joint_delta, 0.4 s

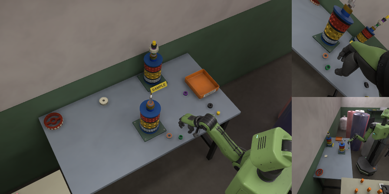R joints 6 7 124 -93 8, 479 -202 119, 1 -4 -100, 99 -13 2, 35, tips 15 22 125, 24 71 126, 6 72 126, -10 40 66. Torso joints 663. Base. Camera 123 600 1590, 37 -45 -81, -76 -65 2

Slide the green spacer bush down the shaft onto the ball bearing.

R413500465616520501t500500500i500500500m500500500r500500500 B500500500
